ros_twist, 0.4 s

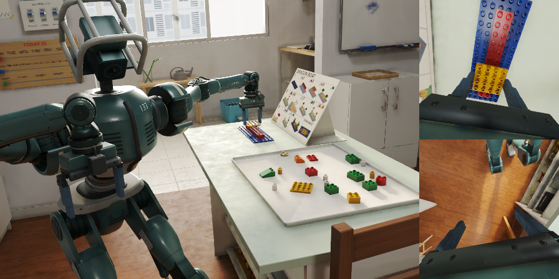R 343 -237 182, 0 0 -100, 0 100 0, 110. L -81 793 53, 0 0 -100, -54 -84 0, 63. Base. Camera 1091 -579 558, -70 65 -31, 69 72 -7

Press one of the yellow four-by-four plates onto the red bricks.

right_twist: {linear: {x: 0.000, y: 0.000, z: 0.000}, angular: {x: 0.00, y: 0.00, z: 0.00}}
right_gripper: {position: 0.110}
left_twist: {linear: {x: 0.002, y: 0.001, z: -0.011}, angular: {x: 0.00, y: 0.00, z: 0.00}}
left_gripper: {position: 0.053}
cmd_vel: {linear: {x: 0.000, y: 0.000}, angular: {z: 0.000}}
